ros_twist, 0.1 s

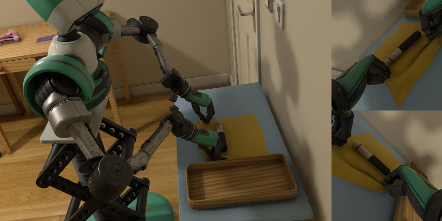R 446 -92 775, 4 2 -100, 98 19 4, 0, tips 13 52 119, 22 54 125, 3 58 125, -12 50 122, -28 52 109. L 434 102 784, 2 -1 -100, -99 11 -2, 0, tips 14 -50 123, 22 -57 126, 3 -53 125, -13 -57 123, -30 -60 111. Base. Camera 474 -1119 1673, -12 82 -55, 99 4 -16

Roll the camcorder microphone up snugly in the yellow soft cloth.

right_twist: {linear: {x: 0.000, y: 0.000, z: 0.000}, angular: {x: 0.00, y: 0.00, z: 0.00}}
right_gripper: {position: 0.000}
right_thumb: {thumb_x: 0.000, thumb_y: 0.000, thumb_z: 0.000}
right_index: {index_x: 0.000, index_y: 0.000, index_z: 0.000}
right_middle: {middle_x: 0.000, middle_y: 0.000, middle_z: 0.000}
right_ring: {ring_x: 0.000, ring_y: 0.000, ring_z: 0.000}
right_little: {little_x: 0.000, little_y: 0.000, little_z: 0.000}
left_twist: {linear: {x: -0.024, y: -0.006, z: 0.005}, angular: {x: 0.00, y: 0.00, z: 0.00}}
left_gripper: {position: 0.054}
left_thumb: {thumb_x: 0.003, thumb_y: 0.025, thumb_z: -0.005}
left_index: {index_x: -0.003, index_y: 0.027, index_z: 0.001}
left_middle: {middle_x: -0.003, middle_y: -0.063, middle_z: -0.003}
left_ring: {ring_x: 0.011, ring_y: 0.037, ring_z: -0.009}
left_little: {little_x: 0.000, little_y: 0.000, little_z: 0.000}
cmd_vel: {linear: {x: 0.000, y: 0.000}, angular: {z: 0.00}}
